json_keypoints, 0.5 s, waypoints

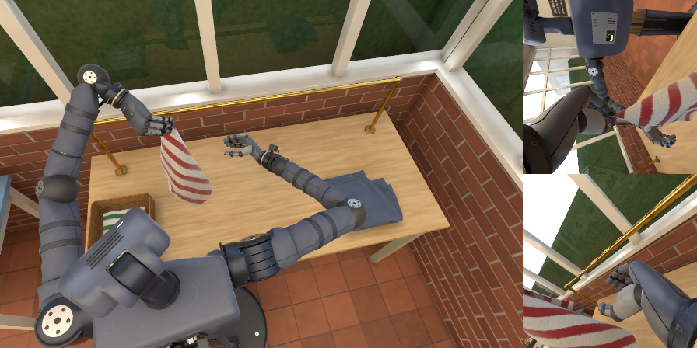R 540 -267 345, 24 97 -9, 97 -24 0, 40, tips 15 19 124, 21 75 125, 4 74 125, -12 75 121, -27 76 109. L 502 -86 572, 3 -77 -64, 100 0 5, 0, tips 15 -43 124, 21 -52 126, 4 -48 125, -13 -47 122, -27 -49 109. Base. Camera -104 -151 1273, 46 -19 -87, -32 -95 3
{"right": {"points": [511.9, -383.3, 355.5, 511.2, -260.0, 344.6, 569.7, -274.4, 344.6], "thumb": [15.0, 19.3, 124.4], "index": [20.8, 74.6, 125.3], "middle": [4.0, 74.4, 125.5], "ring": [-12.3, 74.9, 121.4], "little": [-27.4, 76.4, 109.5]}, "left": {"points": [498.5, 6.3, 648.9, 512.3, -86.0, 572.8, 492.3, -85.9, 571.7], "thumb": [14.9, -43.3, 124.3], "index": [21.2, -52.2, 126.2], "middle": [4.5, -48.1, 125.5], "ring": [-12.6, -46.6, 121.7], "little": [-27.3, -49.0, 109.2]}, "base": [0.0, 0.0, 0.000]}

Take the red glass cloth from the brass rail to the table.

{"right": {"points": [525.3, -367.7, 358.9, 524.1, -245.7, 350.2, 570.5, -254.4, 350.1], "thumb": [15.5, 26.6, 123.4], "index": [20.8, 71.3, 124.8], "middle": [4.0, 70.9, 125.0], "ring": [-12.3, 71.4, 121.4], "little": [-27.4, 73.4, 109.5]}, "left": {"points": [498.5, 6.0, 648.9, 512.3, -86.2, 572.8, 492.3, -86.1, 571.7], "thumb": [17.5, -64.0, 115.4], "index": [20.1, -37.2, 120.5], "middle": [4.8, -42.0, 122.4], "ring": [-12.6, -46.5, 121.7], "little": [-27.9, -49.5, 109.5]}}
